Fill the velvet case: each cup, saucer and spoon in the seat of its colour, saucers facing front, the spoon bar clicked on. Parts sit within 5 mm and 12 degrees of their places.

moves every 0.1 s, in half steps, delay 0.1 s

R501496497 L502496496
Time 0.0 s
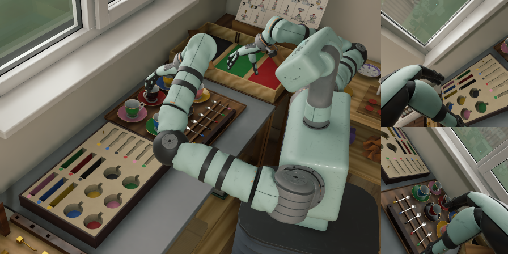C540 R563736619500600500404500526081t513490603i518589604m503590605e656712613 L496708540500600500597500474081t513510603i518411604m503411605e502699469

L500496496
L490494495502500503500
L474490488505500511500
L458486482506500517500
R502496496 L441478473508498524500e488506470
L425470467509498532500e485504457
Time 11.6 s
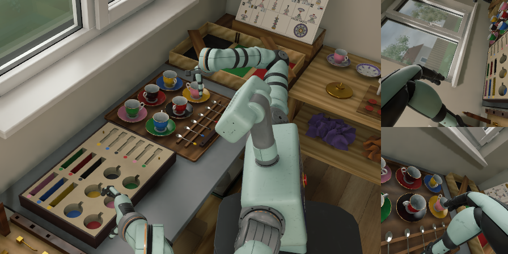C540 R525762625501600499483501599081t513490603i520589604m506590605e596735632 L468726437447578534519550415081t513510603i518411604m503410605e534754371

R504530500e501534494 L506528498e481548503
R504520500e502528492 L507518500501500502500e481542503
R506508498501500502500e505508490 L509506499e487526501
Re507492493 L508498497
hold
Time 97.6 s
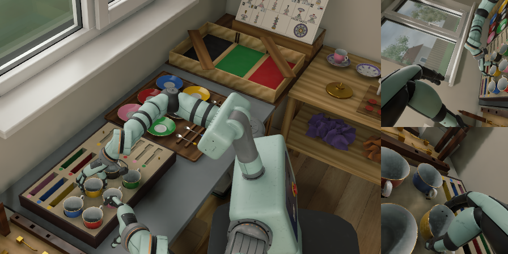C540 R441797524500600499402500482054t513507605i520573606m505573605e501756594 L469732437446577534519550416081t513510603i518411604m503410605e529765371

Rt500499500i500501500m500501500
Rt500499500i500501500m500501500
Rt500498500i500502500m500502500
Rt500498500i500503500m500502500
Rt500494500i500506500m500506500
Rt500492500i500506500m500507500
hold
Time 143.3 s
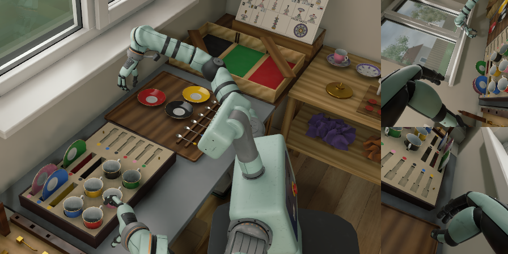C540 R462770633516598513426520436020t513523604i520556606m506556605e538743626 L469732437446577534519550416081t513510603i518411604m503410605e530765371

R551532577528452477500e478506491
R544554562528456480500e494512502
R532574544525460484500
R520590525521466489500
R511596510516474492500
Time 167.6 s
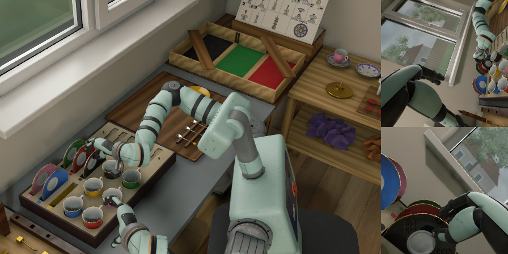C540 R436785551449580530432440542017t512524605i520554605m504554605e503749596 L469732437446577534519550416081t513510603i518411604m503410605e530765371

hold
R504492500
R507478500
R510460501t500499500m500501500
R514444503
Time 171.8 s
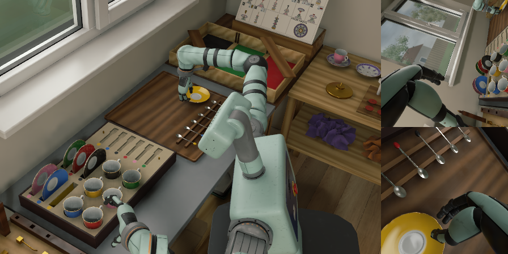C540 R518802666530583548457556430020t512523605i520555605m505555605e577740631 L469732437446577534519550415081t513510603i518411604m503410605e530765371

R508526505
R511520510
R512514511
R511508510t500504500i500497500m500498500
R505504504t500506500i500494500m500495500
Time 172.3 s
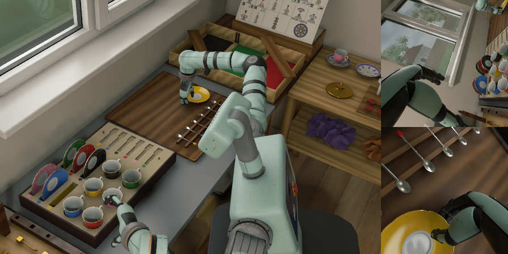C540 R520808668530583548457556430020t512523605i520555605m505555605e577740632 L469732437446577534519550415081t513510603i518411604m503410605e530765371

R501502497
R500500496t500506500i499494500m500495500
R500498496t500505500i499494500m500495500
R500500496t500505500i500494500m500495500
R500500496t500506500i500493499m500495500
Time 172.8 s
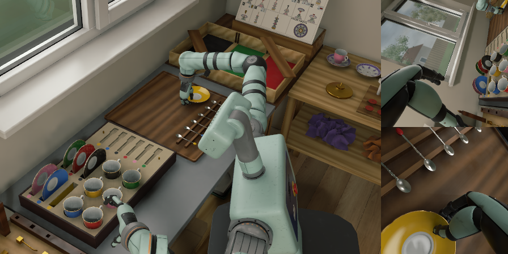C540 R520809668530583548457556430004t513531605i520547606m505548605e577741632 L469732437446577534519550415081t513510603i518411604m503410605e530765371

Ri500495499m500495500
Rt500503499i499497499m500499500
Rt501512495i498494497m500497497
Rt503521490i497490495m499493495
Rt503526487i496487494m499490494
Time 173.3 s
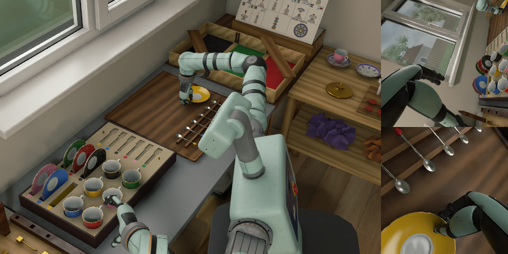C540 R520809667530583548457556430000t512534605i520544606m505545605e577741632 L469732437446577534519550415081t513510603i518411604m503410605e530765371

Rt503524489
R502494499t503522489
R502480499i499486494
R501464497
R498456494
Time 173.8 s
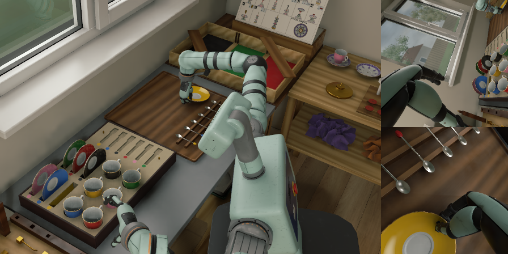C540 R520807667530583548457556430000t512536604i520544605m504545605e577740632 L469732437446577534519550415081t513510603i518411604m503410605e530765371

R494452490
R484448479t504523489i495491496
R475446464498502501500
R461446442497504502500
R447450423493508504500
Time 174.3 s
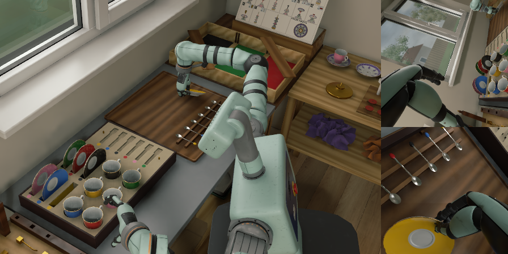C540 R515794661530583547455555430000t511534604i521542605m504545604e578739631 L469732437446577534519550415081t513510603i518411604m503410605e530765371

R438456413490514506500
R437460412486520509500
R435462411484524512500
R435462411484528515500
R436462410483530518500
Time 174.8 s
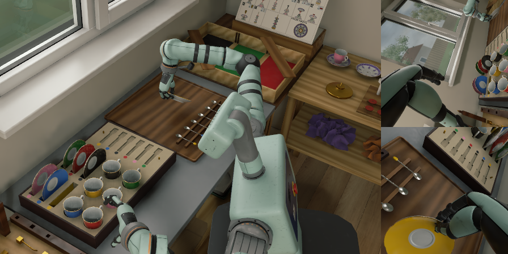C540 R498783636529590532440544433000t511534604i520542605m504545604e570740632 L469732437446577534519550415081t513510603i518411604m503410605e530765371

R436464410481530519500
R436462410482532521500
R436462410483532522500
R438464409484530524500e466494495
R438464409487530525500
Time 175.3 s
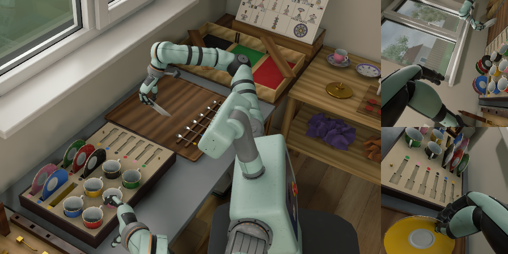C540 R480774611519598510416521450000t511534604i520542605m504545604e562740632 L469732437446577534519550415081t513510603i518411604m503410605e530765371

R438462409490532525500t505524488i496490495
R438464409490532525500
R437464407490530525500
R437464407491530527500
R439464406494532528500
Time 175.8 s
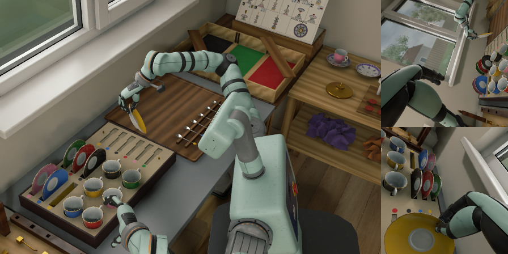C540 R462764585498600499403498476000t511535604i516544605m504543604e549739629 L469732437446577534519550415081t513510603i518411604m503410605e530765371

R439462406496532528500i501487494m500493496
R439464406498530527500e416480453
R439464406498530527500e412476439
R439464406501530528500i495490496m500491496e411474426
R438466405504532528500
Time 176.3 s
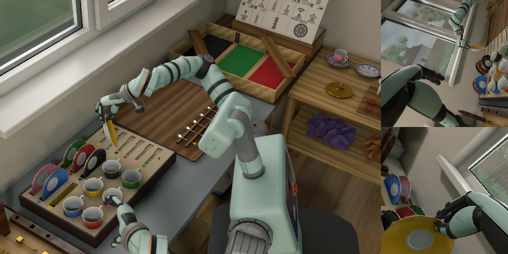C540 R445755560474597500403474505000t512534604i523541604m504545604e528734618 L469733437446577534519550415081t513510603i518411604m503410605e530765371

R438464405504532528500
R439466406505530527500
R439466406508530528500
R440470408508528528500
R446488418507524522500
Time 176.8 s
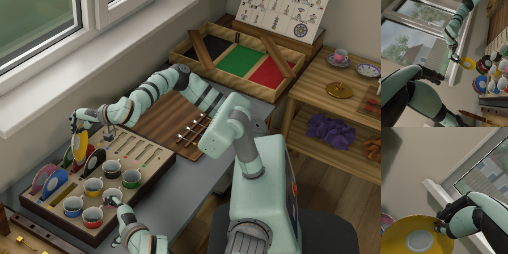C540 R426746534454588515417452530000t512534604i522542605m503544605e507727588 L469732437446577534519550415081t513510603i518411604m503410605e530765371

R455512432508520516500i494489494m501491494
R467544452507516515500
R481572470506512513500e477542444
R491586486504508510500e480546468
R501588497504506507500i498488495m500492496e483544480
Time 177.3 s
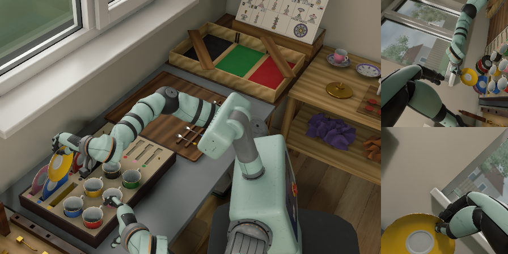C540 R416757519447580527430440539000t512535604i518543605m504544604e498732563 L469733437446577534519550416081t513510603i518411604m503410605e530765371

R504568500
R504544502
R504520502
Rt503522489i502485494
hold
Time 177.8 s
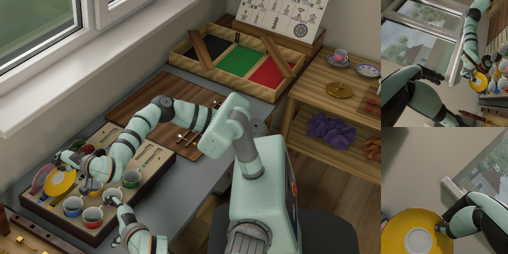C540 R416771519446578530432438540000t513535604i514545606m505543604e495740561 L469732437446577534519550416081t513510603i518411604m503410605e530765371

hold
R503498501t501523489i495488495
R504500502
R505510508500496504500
R507520512503490508500
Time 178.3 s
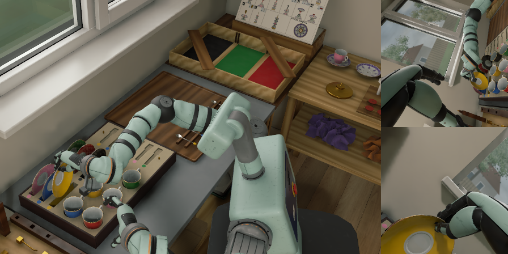C540 R416771519445578529432438539000t512535604i521542606m505545605e495740561 L469733437446577534519550416081t513510603i518411604m503410605e530765371

R508522509503492505500
R509520504
R516520495
R520518490
R520514490t504523489i496489494m499490495
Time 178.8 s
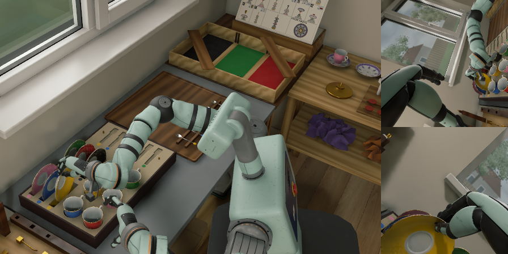C540 R419778520442576528432435535000t512535604i521542606m505545605e495743565 L469732437446577534519550416081t513510603i518411604m503410605e530765371

R517512494
R512514497
R507514500
R501512502
R499510503
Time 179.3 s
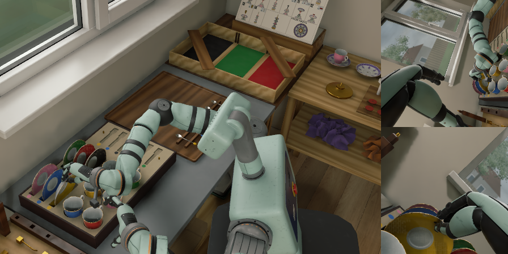C540 R421782518441576528433435535000t513535604i522543605m505544604e494746564 L469732437446577534519550416081t513510603i518411604m503410605e530765371

R493514507e500506496
R486516511
R484518512i494487494m500492496
R486520511i495488495m499491495 L497498502500500500500
R488520510
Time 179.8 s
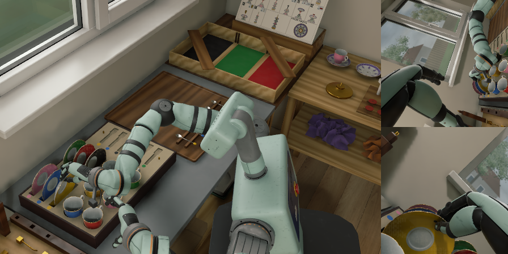C540 R420783519441575528433434535000t514537604i524544606m506546605e494746563 L470732436446577534519550416081t513510603i518411604m503410605e530765371

L498498504
hold
hold
R498506504
R499498503498502497500
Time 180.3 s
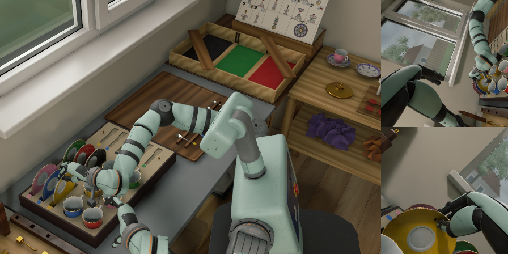C540 R419783520441575529433434535000t513541602i525547607m503549605e494746563 L470732437446577534519550416081t513510603i518411604m503410605e530765371

R502492499497506495500
R507490493496510493500
R510488489496510493500
R511488491496508493500
R510492494498506497500
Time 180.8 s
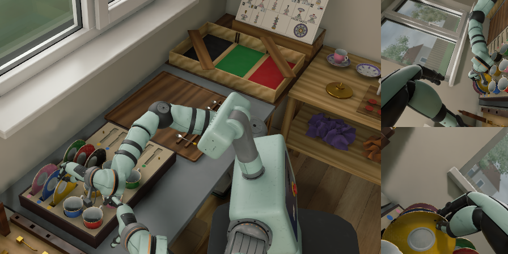C540 R419782518447579530433439542000t512539603i524546606m503548605e494746561 L469732437446577534519550416081t513510603i518411604m503410605e530765371

R511500498i493487495
R509508499
R507512500
R503512501
R499510503
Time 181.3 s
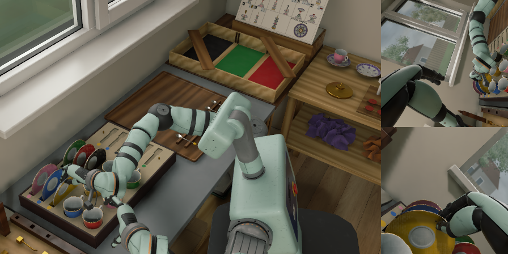C540 R421784517448580531433440543000t512538603i522547607m503547605e494747559 L469732437446577534519550416081t513510603i518411604m503410605e530765371

R494508506
R492506510
R492506510
R493506507
R496506505
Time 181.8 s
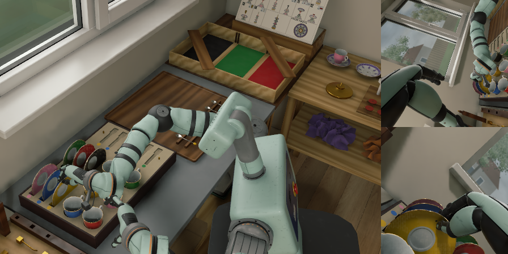C540 R418786519448580531433440543000t512539603i521547607m503548605e493748559 L470732437446577534519550416081t513510603i518411604m503410605e530765371

hold
hold
hold
R501498502
hold
Rt503519490m502489495
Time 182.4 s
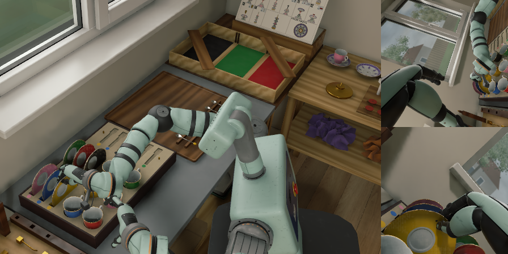C540 R418786519448580531433440543000t512539603i521547607m503548605e493749559 L469733437446577534519550416081t513510603i518411604m503410605e530765371

hold
hold
R504496502
Ri496487495m499488494
hold
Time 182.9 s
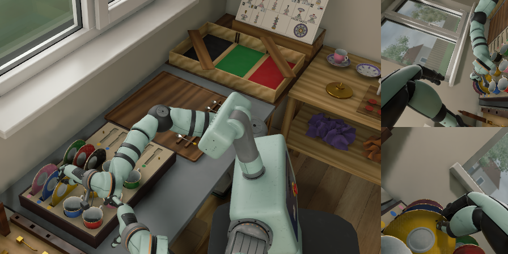C540 R418786519448580531433440543000t512539603i521547607m505548606e493748559 L469732437446577534519550416081t513510603i518411604m503410605e530765371

R503496501
hold
Rt502512495i498492498m501493497
Rt500502499i500499499m500499499
Rt500499500i500501500m500501500
Rt500499500i499501500m500502500
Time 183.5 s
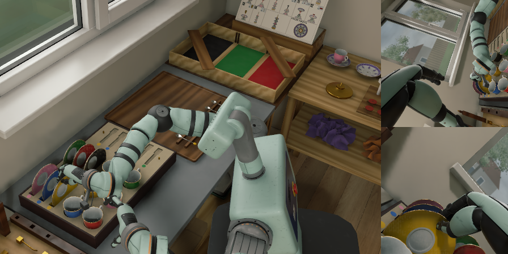C540 R418786519448580531433440543000t512538603i522548607m504548606e493748559 L469732437446577534519550416081t513510603i518411604m503410605e530765371

Rt500499500i500505501m500502500
Rt500499500i500504500m500503500
Rt501492500i500510498m500507500
Rt501489500i500510498
Rt501490501i499507498m501503500
